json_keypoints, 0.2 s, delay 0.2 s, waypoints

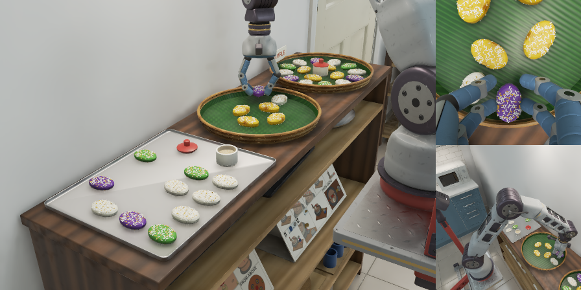R 770 -209 46, -6 11 -99, 87 50 0, 29, tips 18 -22 147, 18 23 146, -18 23 147, -18 -23 146. Camera 139 914 544, 50 -73 -46, -83 -56 -3
{"arm": {"points": [777.1, -222.0, 165.5, 748.8, -221.3, 46.3, 791.4, -196.6, 46.5], "thumb": [18.4, -22.4, 146.9], "index": [18.4, 22.8, 146.5], "middle": [-18.4, 23.2, 146.8], "ring": [-18.4, -22.7, 146.2]}}

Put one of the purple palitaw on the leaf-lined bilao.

{"arm": {"points": [776.2, -221.3, 160.5, 747.9, -220.3, 41.3, 790.5, -195.5, 41.6], "thumb": [18.4, -22.0, 146.9], "index": [18.4, 23.7, 146.6], "middle": [-18.4, 21.0, 145.9], "ring": [-18.4, -21.7, 146.2]}}
